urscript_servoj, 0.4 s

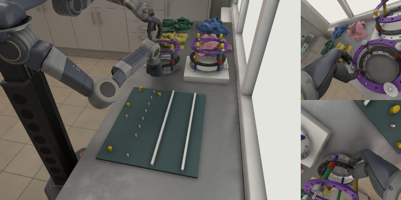R joints -4 53 -63 66 61 -63 153, 495 211 52, 12 94 -31, -3 -31 -95, 0, tips 15 39 123, 23 54 125, 6 53 126, -10 43 56, -22 42 51. L joints 73 89 -93 114 51 -85 88, 458 359 147, 0 -1 -100, -72 -70 0, 36, tips 15 -21 125, 24 -72 126, 6 -72 126, -10 -40 66, -21 -39 59. Torso joints 656. Base. Camera 548 -823 641, -9 78 -62, 100 8 -4
servoj([-0.0706, 0.9297, -1.0984, 1.1524, 1.0610, -1.1026, 2.6678]) # right
rq_move(255) # right
set_thumb([0.015, 0.039, 0.123]) # right
set_index([0.023, 0.054, 0.125]) # right
set_middle([0.006, 0.053, 0.126]) # right
set_ring([-0.010, 0.043, 0.056]) # right
set_little([-0.022, 0.042, 0.051]) # right
servoj([1.2688, 1.5512, -1.6222, 1.9841, 0.8879, -1.4833, 1.5359]) # left
rq_move(160) # left
set_thumb([0.015, -0.021, 0.125]) # left
set_index([0.024, -0.072, 0.126]) # left
set_middle([0.006, -0.072, 0.126]) # left
set_ring([-0.010, -0.040, 0.066]) # left
set_little([-0.021, -0.039, 0.059]) # left
set_torso([0.656])
set_base([0.000, 0.000, 0.0000])

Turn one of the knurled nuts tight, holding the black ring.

servoj([-0.0740, 0.9247, -1.1008, 1.1434, 1.0610, -1.0964, 2.6621]) # right
set_thumb([0.017, 0.065, 0.112]) # right
set_index([0.022, 0.045, 0.121]) # right
set_middle([0.004, 0.028, 0.107]) # right
servoj([0.9638, 1.6153, -1.7026, 1.7394, 1.1053, -1.8558, 2.2592]) # left
set_index([0.024, -0.073, 0.126]) # left
set_torso([0.661])
set_base([0.000, 0.000, 0.0003])
